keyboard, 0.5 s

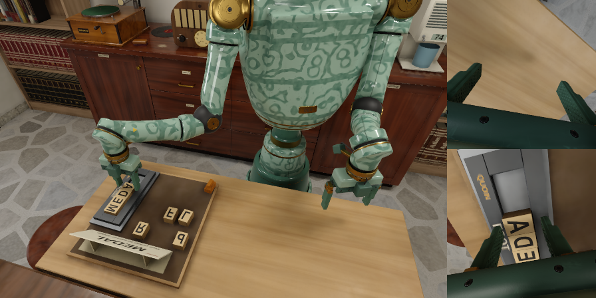R -322 665 596, -1 100 -1, 96 1 -28, 55. L 331 624 482, 0 100 0, 99 0 11, 110. Camera 725, -1 66 75, 100 2 0

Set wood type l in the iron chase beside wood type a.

R> d90 r11 s50 q39
